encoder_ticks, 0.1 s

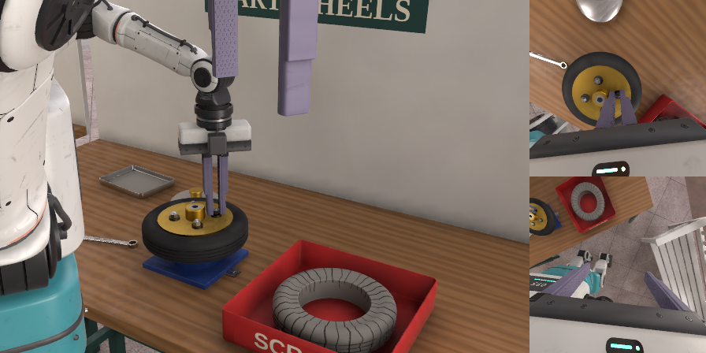R joints -1 138 47 93 148 -115 40, 280 -276 492, 0 0 -100, 0 -100 0, 128. L joints 117 45 -123 109 105 -73 132, 437 224 117, 0 0 -100, 97 -24 0, 12. Torso joints 362. Base. Camera 53 -747 620, 41 82 -39, 90 -44 1
2033,3622,2577,3105,3736,736,2498,128,3383,2564,649,3285,3238,1223,3548,12,362,0,0,2048

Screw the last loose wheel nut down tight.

2034,3619,2577,3108,3735,738,2499,128,3360,2573,679,3285,3223,1204,3243,0,363,0,0,2048
